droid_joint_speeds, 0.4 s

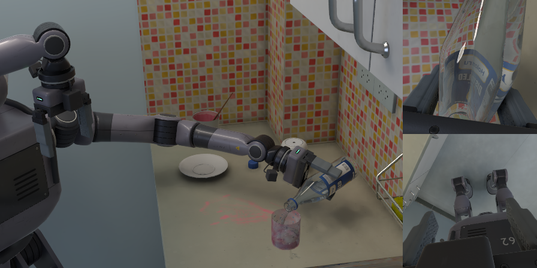R joints 153 -8 -115 60 -21 101 -121, 339 43 365, 0 0 -100, 0 -100 0, 94. L joints 58 60 -51 59 -102 16 -108, 679 569 112, 96 8 -25, -26 16 -95, 68. Torso joints 263. Camera 1233 -639 889, -56 70 -43, 79 61 -4

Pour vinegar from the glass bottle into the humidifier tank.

[0.00, 0.00, 0.00, 0.00, 0.00, 0.00, 0.00, 0.00, 0.00, 0.00, 0.00, 0.01, -0.02, -0.02, 0.01, 0.39, 0.000]
